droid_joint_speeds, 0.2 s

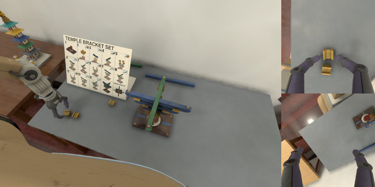R joints 135 39 -114 110 -84 34 95, 353 -292 422, 0 0 -100, 49 87 -1, 126, tips 0 -74 146, 0 74 147. L joints 72 73 -125 85 -37 -1 -59, 245 549 41, 0 0 -100, 95 32 0, 42, tips 0 30 146, 0 -29 147. Torso joints 601. Base. Head 23 54. Camera 83 30 700, 53 22 -82, 39 -92 0

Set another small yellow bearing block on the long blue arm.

[0.00, 0.00, 0.00, 0.00, 0.00, 0.00, 0.00, 0.00, 0.000, 0.000, 0.000, 0.000, 0.000, 0.000, -0.22, -0.17, -0.01, -0.21, 0.21, 0.06, 0.03, 0.67, 0.000, 0.000, 0.000, 0.000, 0.000, 0.000, 0.000, 0.000, 0.000, 0.00, 0.00, 0.00]
